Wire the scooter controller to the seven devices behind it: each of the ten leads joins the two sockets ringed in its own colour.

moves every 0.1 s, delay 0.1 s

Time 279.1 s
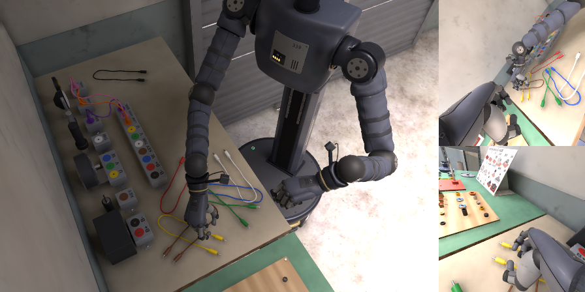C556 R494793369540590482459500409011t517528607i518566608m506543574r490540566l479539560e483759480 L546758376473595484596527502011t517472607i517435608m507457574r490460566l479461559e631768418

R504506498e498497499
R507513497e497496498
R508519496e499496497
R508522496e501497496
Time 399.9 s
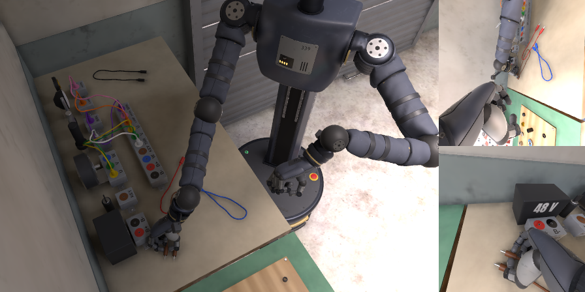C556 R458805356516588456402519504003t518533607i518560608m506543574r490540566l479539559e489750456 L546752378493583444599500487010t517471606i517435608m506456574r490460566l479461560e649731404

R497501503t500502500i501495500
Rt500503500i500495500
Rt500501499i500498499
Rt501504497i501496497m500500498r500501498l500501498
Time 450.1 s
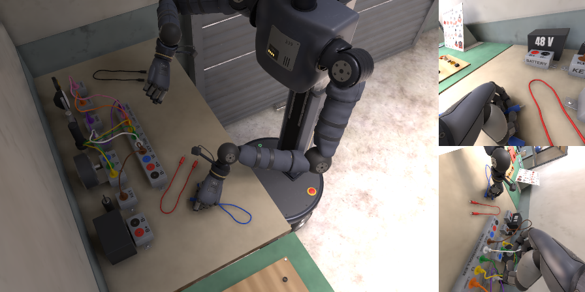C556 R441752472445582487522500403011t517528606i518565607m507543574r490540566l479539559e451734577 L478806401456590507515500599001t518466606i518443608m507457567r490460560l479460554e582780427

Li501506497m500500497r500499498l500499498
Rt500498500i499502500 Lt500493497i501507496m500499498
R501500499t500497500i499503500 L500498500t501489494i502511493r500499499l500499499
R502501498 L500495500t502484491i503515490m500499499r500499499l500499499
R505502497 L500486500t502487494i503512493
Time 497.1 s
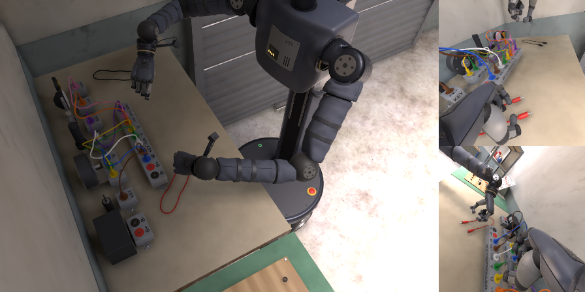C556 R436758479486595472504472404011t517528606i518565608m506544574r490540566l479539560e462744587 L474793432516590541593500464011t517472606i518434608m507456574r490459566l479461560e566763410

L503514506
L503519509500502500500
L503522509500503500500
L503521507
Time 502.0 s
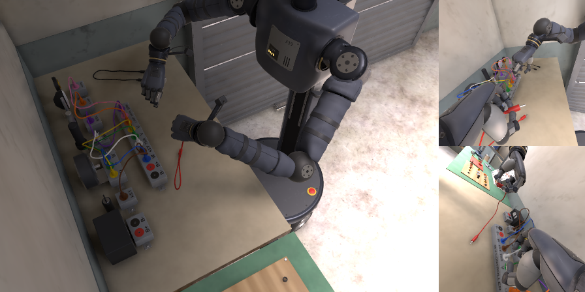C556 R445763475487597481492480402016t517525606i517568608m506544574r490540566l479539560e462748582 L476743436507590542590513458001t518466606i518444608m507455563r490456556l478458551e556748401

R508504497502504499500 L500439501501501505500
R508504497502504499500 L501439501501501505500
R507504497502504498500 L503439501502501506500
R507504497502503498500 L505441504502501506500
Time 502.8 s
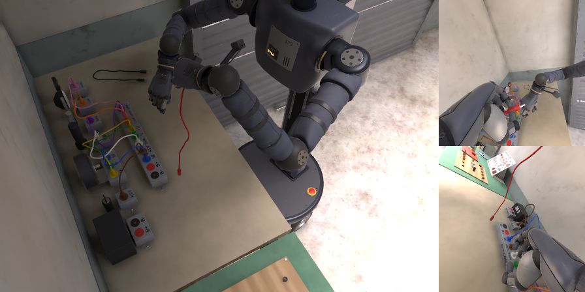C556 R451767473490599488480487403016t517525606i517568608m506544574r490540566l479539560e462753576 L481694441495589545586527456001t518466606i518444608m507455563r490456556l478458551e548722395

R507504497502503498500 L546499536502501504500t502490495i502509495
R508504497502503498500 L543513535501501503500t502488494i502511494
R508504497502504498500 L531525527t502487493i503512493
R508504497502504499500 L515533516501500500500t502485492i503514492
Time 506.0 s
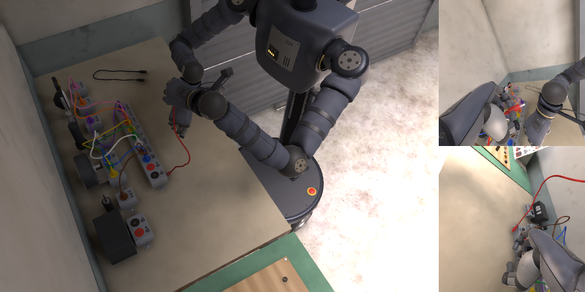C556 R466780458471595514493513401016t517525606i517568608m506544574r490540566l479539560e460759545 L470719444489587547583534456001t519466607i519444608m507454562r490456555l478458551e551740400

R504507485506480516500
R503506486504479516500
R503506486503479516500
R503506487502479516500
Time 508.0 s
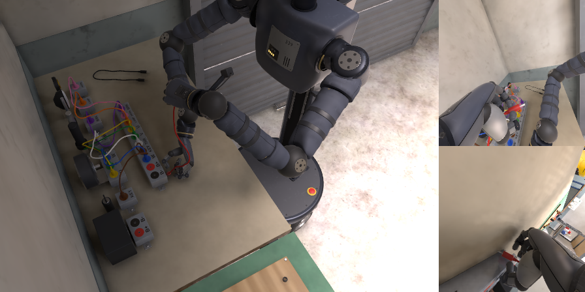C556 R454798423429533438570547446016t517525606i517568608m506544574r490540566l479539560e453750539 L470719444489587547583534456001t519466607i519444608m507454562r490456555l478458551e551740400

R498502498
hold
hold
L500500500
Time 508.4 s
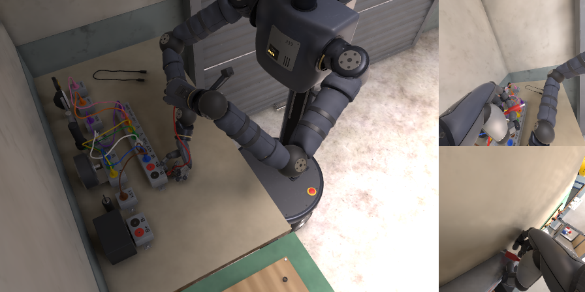C556 R453799423429533438570547446016t517525606i517568608m506544574r490540566l479539560e453751539 L470719445489587547583534456001t519466607i519444608m507454562r490456555l478458551e551740400

Rt501504500i501495499
Rt501505500
Rt500504500i500495500
Rt500503500i500495500
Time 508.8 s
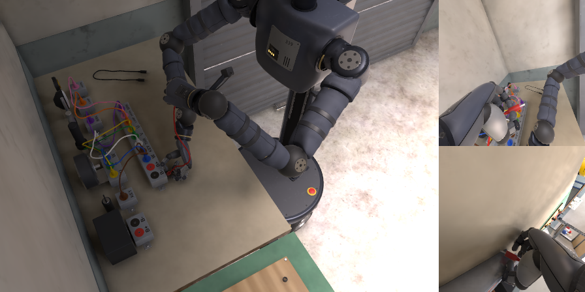C556 R453799423429533438569547446010t518529606i518564608m506544574r490540566l479539560e453751539 L470719445489587548583534456001t519466607i519444608m507454562r490456555l478458551e551740400

Ri501495500
Rt500502500i501495500
Rt500503500i501495500
Rt500503500i500495500
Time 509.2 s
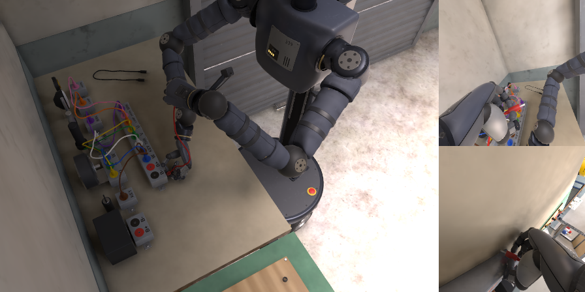C556 R453799423429533438570547446004t518532606i519558608m506543574r490540566l479539560e453750539 L470719445489587548583534456001t519466607i519444608m507454562r490456555l478458551e551740400

Rt500503500i500495500
Rt500501499i500497498
Rt501505497i501495496m500500497r500500497l500500498
Rt501508495i502493494l501500497
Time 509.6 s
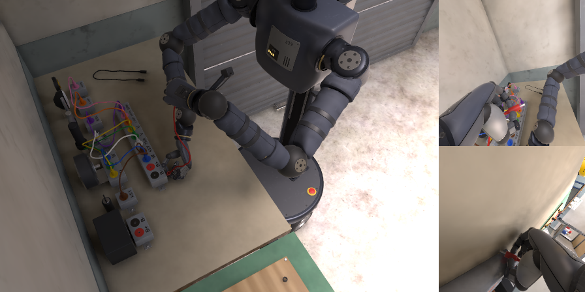C556 R453799423429533438570547446002t517533606i519556608m506543573r490540565l479539559e453750539 L470719445489587548583534456001t519466607i519444608m507454562r490456555l478458551e551740400

Rt501507496m500500497r500500497
Rt500508496i501492496m500500497r500500497l501501497
Rt501507497m501500497
Rm501500497r500500497l500500498
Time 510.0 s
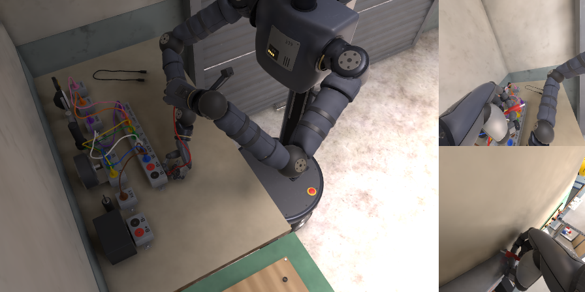C556 R453799423429533438570547446000t518535605i519556607m506544569r491540562l480539556e453750539 L470719445489587548583534456001t519466607i519444608m507454562r490456555l478458551e551740400

Rt501507497m500500497r500500497l500500498
R500498500
R500491500m500500497r499501497l500501498
R499481500500501499500
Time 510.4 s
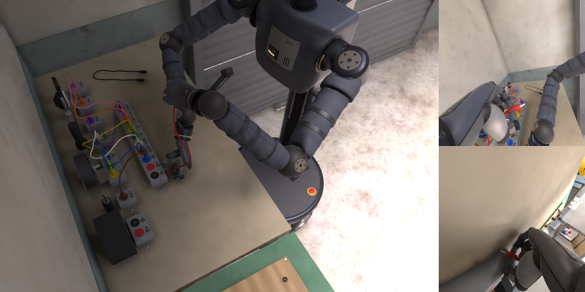C556 R453798422429533438570547446001t518534606i519556608m506544566r491540558l479540553e453750539 L470719445489587548583534456001t519466607i519444608m507454562r490456555l478458551e551740400

R498466500496509496500e496493502
R497455500492516492500m500501498r500501499l500501499 L500501499
R497453500489520491500 L501509491499500500500
R495457501488522491500 L502518481496500501500
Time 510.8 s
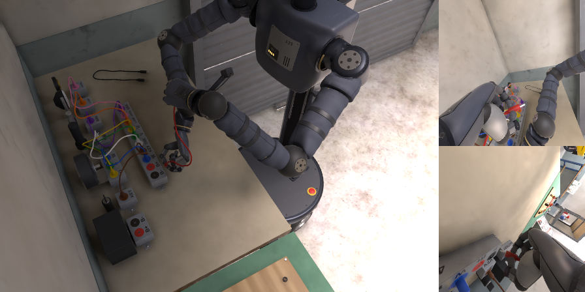C556 R451782423423535447563536431001t518534606i519556608m507544563r490541557l478541552e452748539 L470719444489587547583534456001t519466607i519444608m507454562r490456555l478458551e551740400

R492460501487523492500r500502499l500501499 L503528471487498504500
R487465502486522493500 L503534466479497507500
R476479506485522495500 L503534467475497508500t500492496m500500501
R467497509486521497500 L503530470474498509500
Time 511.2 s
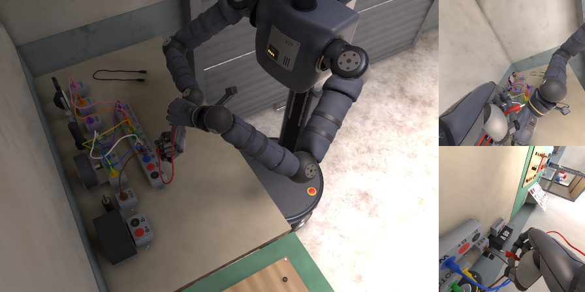C556 R446766424413537468539513409001t518534606i519556608m507545563r490543556l478542551e456754537 L471733430482595526582529451001t519466607i519444608m507454562r490456555l478458551e559743397

R472518508491514498500 L503528473474499509500
R484531504495507499500 L502527475474499510500
R492528502 L502527476475499511500
R498518501 L503527477475500511500
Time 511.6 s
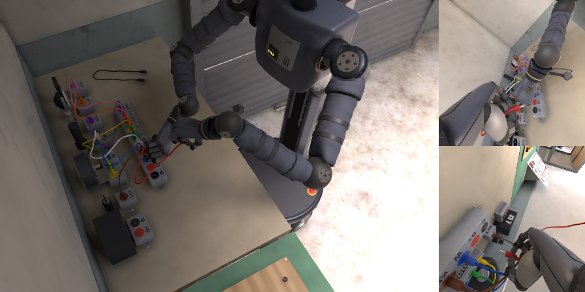C556 R435776428409537481521500402001t518534606i519556608m507545563r490543556l478542551e463762539 L472747415465592482579519442001t518466606i519444608m507454563r490456555l478458551e572747393

R500508501 L503528478475501512500
L503530479476502512500
L503533480476502513500
L502536482476502513500
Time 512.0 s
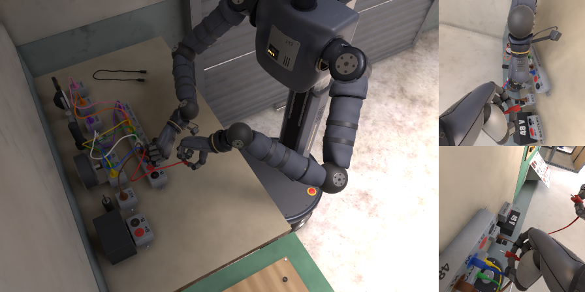C556 R435778428409536480521500402001t518534606i519556608m507545563r490543556l478542551e464763540 L472758405451575455576510435001t518466606i519444608m507454563r490456555l478458551e582752393

L502540484477503514500t501491496e532524516
R500500500 L502543486478504514500t501492496
L502537490483503511500t501491496
L501527494489502507500
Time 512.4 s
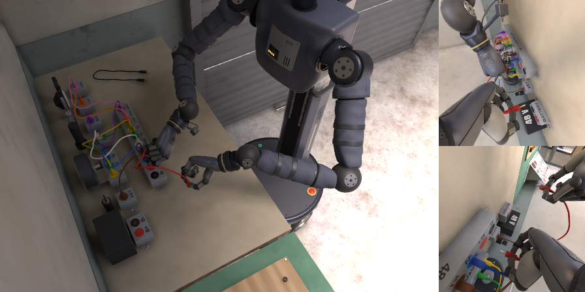C556 R435778428409536480521500402001t518534606i519556608m507545563r490543556l478542551e463763540 L473775398436545437571502430001t518465606i518444608m507454563r490456555l478458551e596762400

L500514497494501503500t501492496
L500504499498501501500
hold
hold
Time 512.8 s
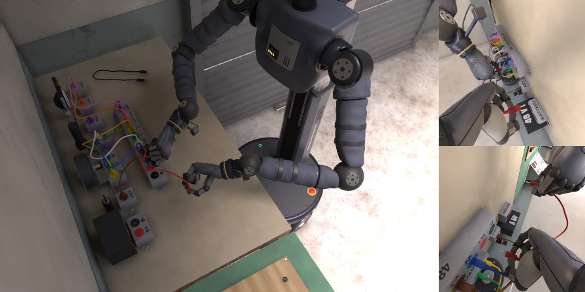C556 R435778428409536480521500402001t518534606i519556608m507545563r490543556l478542551e464763540 L473780396433537435570500428001t518465606i518444608m507454563r490456555l478458551e600765403

R500506500
R500512500499500500500e502503501
R500514500
R499514500499500500500 L500500500
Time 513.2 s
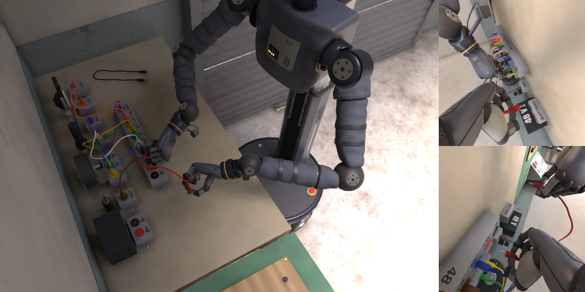C556 R435782428409536480521499402001t518534606i519556608m507545563r490543556l478542551e464764540 L473780396433537435570500428001t518465606i518444608m507454563r490456555l478458551e600765403

R500514500
R500513500499500500500
R500510501
R500506501
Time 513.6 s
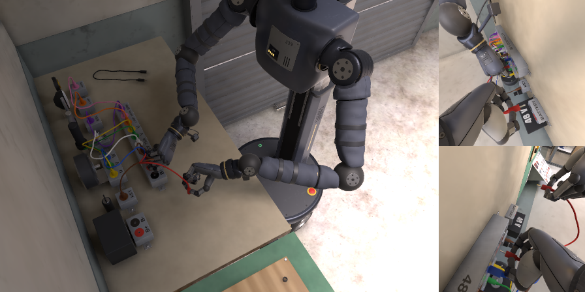C556 R435787428409536480521498402001t518534606i519556608m507545563r490543556l478542551e466766540 L473780396433537435570500428001t518465606i518444608m507454563r490456555l478458551e600765403

R500504500
R501503500
R501503500
R501504500
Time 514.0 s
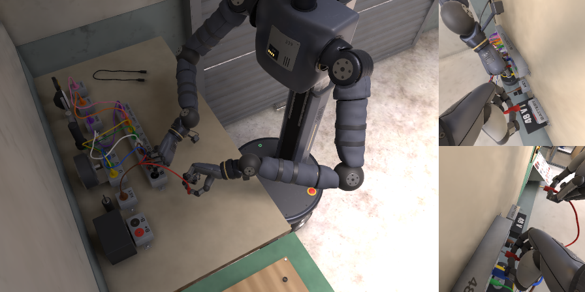C556 R435789428409536480521498402001t518534606i519556608m507545563r490543556l478542551e467767541 L473780396433537435570500428001t518465606i518444608m507454563r490456555l478458551e600765403

R501504501
R501504502
hold
hold
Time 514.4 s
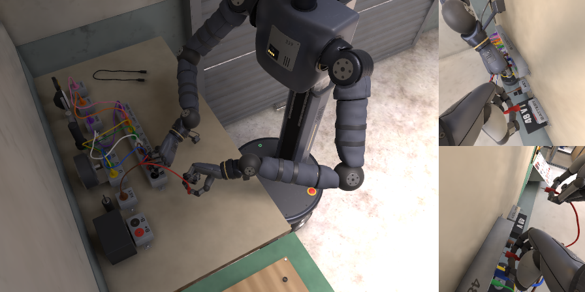C556 R436790428409536480521498402001t517535606i519556608m507545563r490543556l478542551e468768541 L473780396433537435570500428001t518465606i518444608m507454563r490456555l478458551e600765403

hold
R500503500t501515492i503485491m500500501r500500501l501499501
R499505500t503525483i505477482m500500502
R498507502t505529478i507473477m500500501
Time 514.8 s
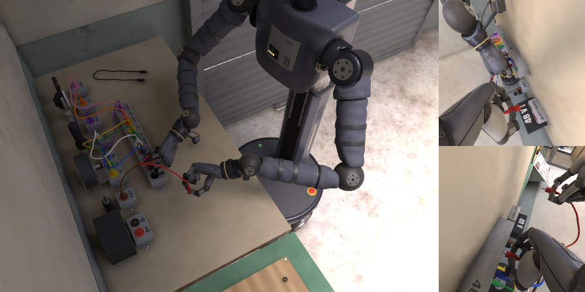C556 R435791428409536480521498402000t516535605i519556608m507545564r490543557l479541551e468768541 L473780396433537435570500428001t518465606i518444608m507454563r490456555l478458551e600765403

R498508503i507472476
R499510504m500500499r499500499l500501499
R499512503
R499513503
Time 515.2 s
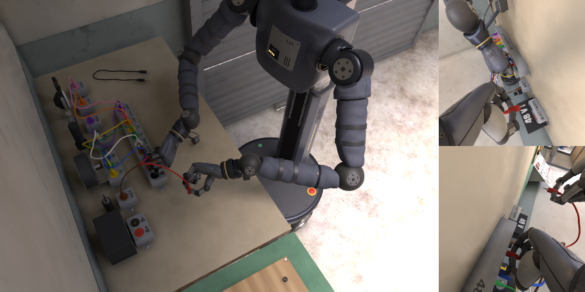C556 R435792429409535479521497402000t516537605i518558608m507545563r490543556l478542551e469769541 L473779396433537435570500428001t518465606i518444608m507454563r490456555l478458551e600765403

R498513503
R497516503
R497518504
R497517504
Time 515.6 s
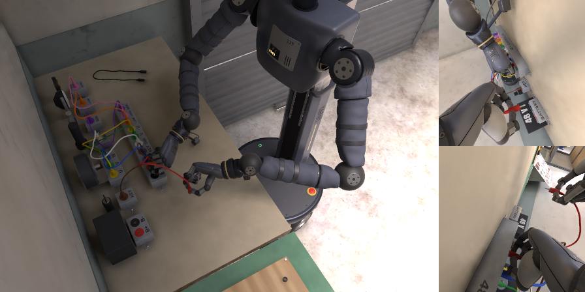C556 R435793429409535479521497402000t514538604i518559608m507545563r490543556l478542551e470769542 L473779397433536435570500428001t518465606i518444608m507454563r490456555l478458551e600765403

R497517504
hold
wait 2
R499505500t505514492i504482490
R501495497t501500500i500499500
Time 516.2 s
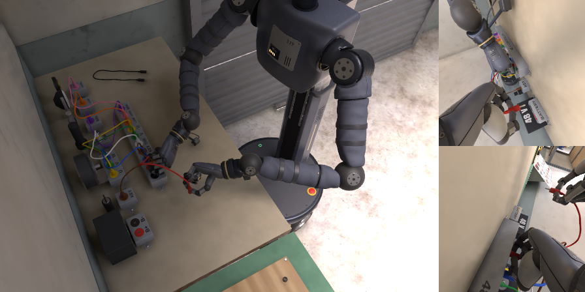C556 R435793429409535479521496402000t513539604i518559608m507545563r490543556l478542551e470769542 L473779397433537435570500428001t518465606i518444608m507454563r490456555l478458551e600765403

R501494497t500499499i500501500
R500494498t499498499i500503500 L500499500
R503493499t499497499i500504499 L500494500
R507493501 L499488499
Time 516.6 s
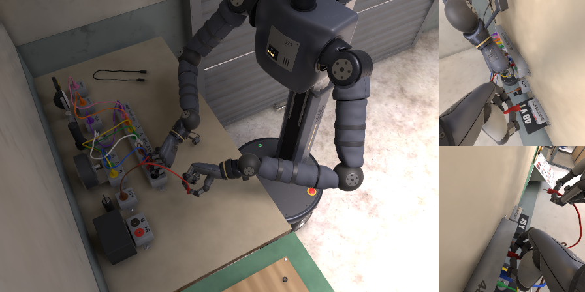C556 R436792428409536480521498402002t513535604i518561608m507545563r490543556l478542551e469769541 L473779396433537435570500428001t518465606i518444608m507454563r490456555l478458551e599765402

R512492502t499499500i500501500e498498502 L497480497
R516487504t502499501m500499504r500500503l500498503 L494470495
R520480505t503499502m500500506r500499504l500499503 L486460490501500500500
R525473506500500501500t504499502m500500506r501497505l501498506 L478455484
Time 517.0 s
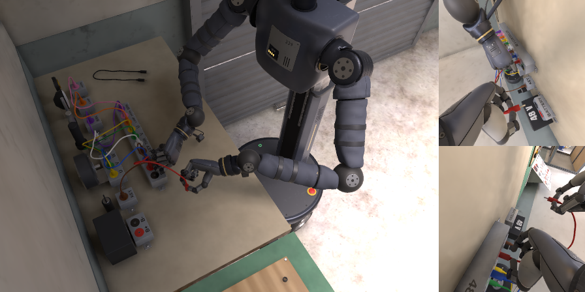C556 R442786430409536480521498402005t514533604i518563608m507544565r490542558l478541552e468768542 L470768394433537435570500428001t518465606i518444608m507454563r490456555l478458551e595759397

R528463507499498504500m500500506r500498505l500500503 L469462476501500500500
R527454508499496507500t502499501m500499505r500500504l500500503 L461475470
R518447509498496511500r500501503l500500502 L455489467501500500500t502490495i502508495e459479495
R507444508497495513500r500500502 L454502466t502489494i502510494
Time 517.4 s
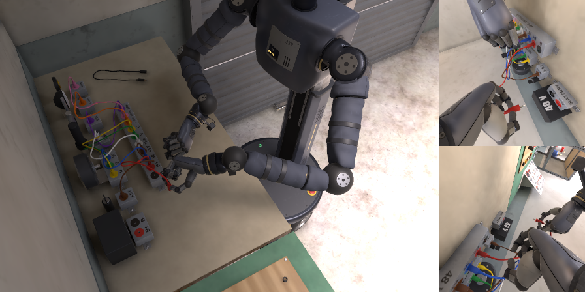C556 R452771432408530476524498403006t517532606i518562608m507544572r490540563l478540557e468767542 L458755385433538436570501428001t518465606i518444608m507454563r490456555l478458551e583749391

R495445506496494514500r500500502e478478506 L457517469501500500500t502487493i502511493
R483449501496493515500l501500501 L463529473t502486492i502513492
R466465491496493515500m500500501r500500501 L473537480t502484491i503514491
R453482482495493514500t500497500i499503500 L483539486i503515491
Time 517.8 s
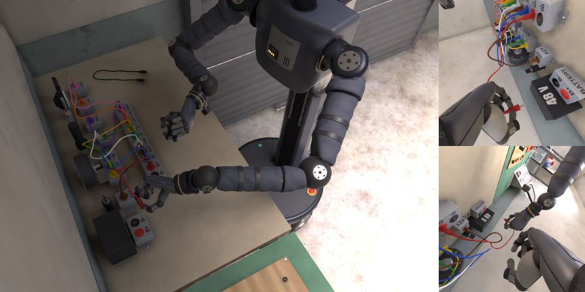C556 R451746434406509467533499406006t517532606i518562608m507543574r490541565l478540558e459759544 L439761371434539436570502428001t518465606i519444608m507454563r490456555l478458551e565741392

R452494479496494511500l500499501 L492534492
R459500481497496508500 L496525496t502486492i502513492
R471501486497497506500t500499500 L498517498501500500500t502487493i502512493
R482501491 L499511500t501492496i501507496m500500499
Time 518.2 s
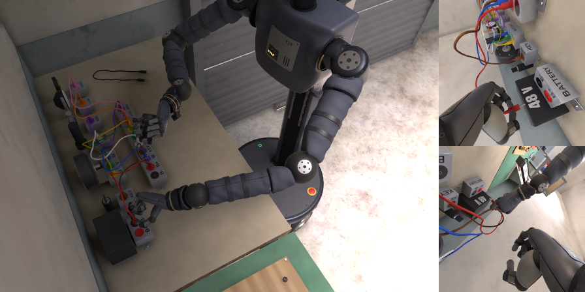C556 R431741426409490459541500409010t517529606i517565608m507543574r490540566l479539559e455753546 L434775367434539436570502428001t518465606i519444608m507454563r490456555l478458551e558742397

R491501496500499501500 L500505500t501492496
Lt502492496
hold
hold
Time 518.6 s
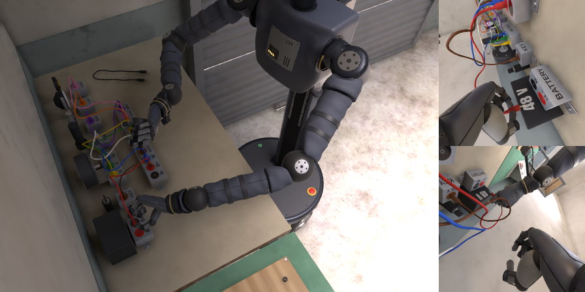C556 R426741423410487457543500410011t518529606i517565608m507543574r490540566l478539560e455753544 L433777366433539436570502428001t518465606i518444608m507454562r490456555l478458551e557744399

hold
hold
hold
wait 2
L500506500500500499500
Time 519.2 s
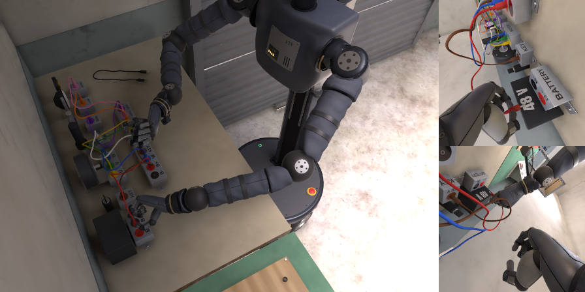C556 R426741423410487457543500410011t518529606i517565608m507543574r490540566l478539560e455753544 L433777366433539437570502428001t519465606i518444608m507454562r490456555l478458551e557744399

L500511500500500498500
L500513500500500497500
L500513500500500497500
L500513501501500497500
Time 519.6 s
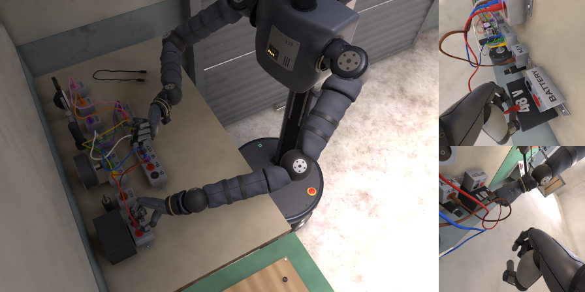C556 R426741423410487457543500410011t518529606i517565608m507543574r490540566l478539560e455753544 L433782366435541437570500428001t519465606i518444608m507454562r490456555l478458551e555746401

L500513500501500497500
L500510499
L500506500
L500504500
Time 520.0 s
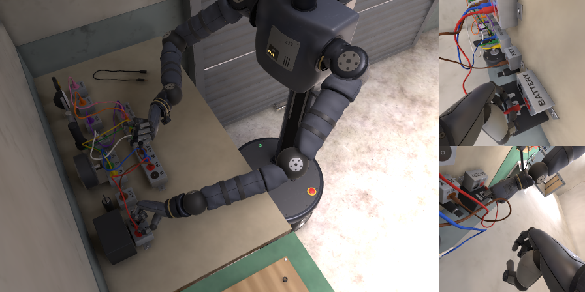C556 R426741423410487457543500410011t518529606i517565608m507543574r490540566l478539560e455753544 L433787366436544437570498428001t519465606i518444608m507454562r490456555l478458551e553747403

L500503500
L500503500
L500503500
L500504501
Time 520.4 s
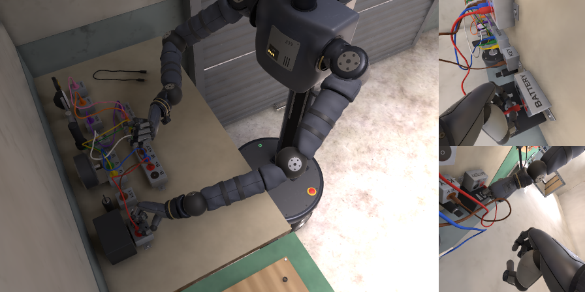C556 R426741423410487457543500410011t518529606i517565608m507543574r490540566l478539560e455753544 L433789366436544437570498428001t519465606i519444608m507454562r490456555l478458551e552748404

L501504500t501491496i501509496m500500501
L501504500t502489495i502510495
Lt502487494i502511494
Lt503486492i503513492
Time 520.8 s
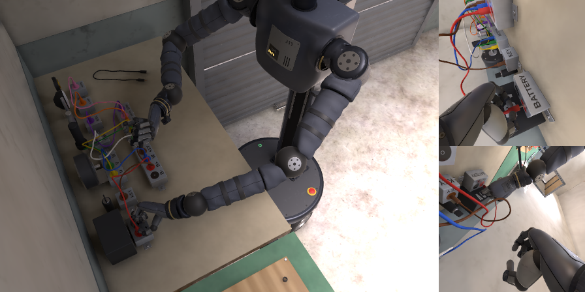C556 R426741423410487457543500410011t518529606i517565608m507543574r490540566l478539560e455753544 L433789367436544437570498428001t518465606i518443608m507454563r490456555l478458551e552748404

Lt503485491i503514491
Lt503481488i504518488m500501500r500501501
L500504499t505472480i506525480l500500501
L500506499t505470477i507527477
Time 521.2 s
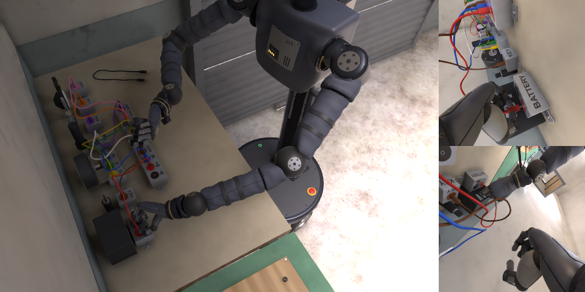C556 R426741423410487457543500410011t518529606i517565608m507543574r490540566l478539560e455753544 L433789366436544437570498428001t518465606i519443608m507455563r490457556l478458551e552748405

L501508499
L501511498500500499500i507528476r500500499
L501511498l501500499
L503513499
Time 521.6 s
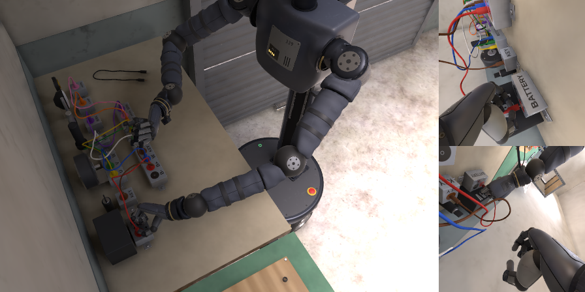C556 R427741423410487457543500410011t518529606i517565608m507543574r490540566l478539560e455753544 L433790366436544437570498428000t517463606i518443608m507455563r490457556l478458551e551749406

L502515499
R498502498500500500500 L502518498
L502517497
L503519496
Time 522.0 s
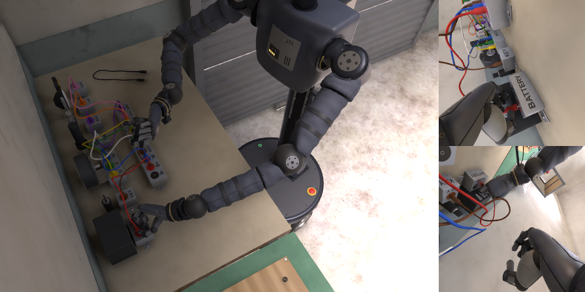C556 R427740424410487458543500410011t518529606i517565608m507543574r490540566l478539560e455754545 L434791366436543437570499428000t515462605i518442608m507455563r490457556l478458551e550749408

L503520497
hold
Lt508474480
hold
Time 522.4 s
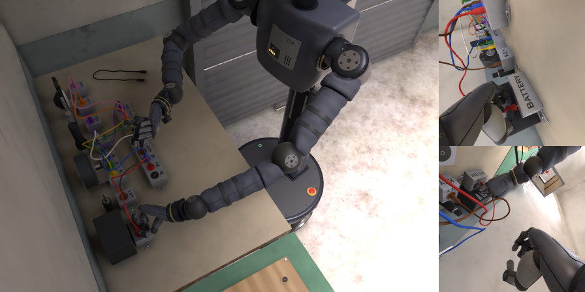C556 R427740424410487458543500410011t518529606i517565608m507543574r490540566l478539560e455754545 L434792365435543437570499428000t513461604i518441608m507455563r490457556l478458551e549750408

R497502497 L502518498
hold
hold
L501517500
L500517502
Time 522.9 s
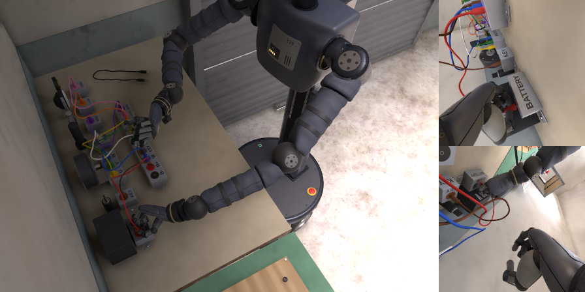C556 R427740424410487458543500410011t518529606i517565608m507543574r490540566l478539560e455754545 L434792365436543437570499428000t512461604i518441607m507455563r490457556l478458551e549750408

L501518501
L501520499
L502521499
L503519499
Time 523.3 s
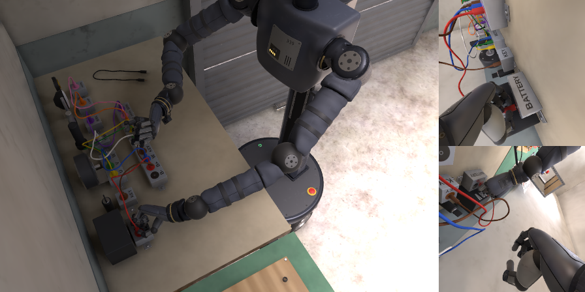C556 R427740424410487457543500410011t518529606i517565608m507543574r490540566l478539560e455754544 L434793366436543437570499428000t512461604i518441607m507455563r490457556l478458551e549750409

L502515500
L501516500
L501516499
L501516498
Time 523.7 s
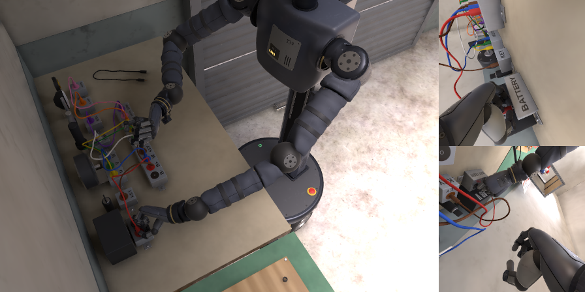C556 R427740424410487458543500410011t518529606i517565608m507543574r490540566l478539560e455754545 L434794366436543437570499428000t513461604i518441607m507455563r490457556l478458551e548750410

hold
hold
L500507500t507479486i506524484
L499500503t503492496i502510496
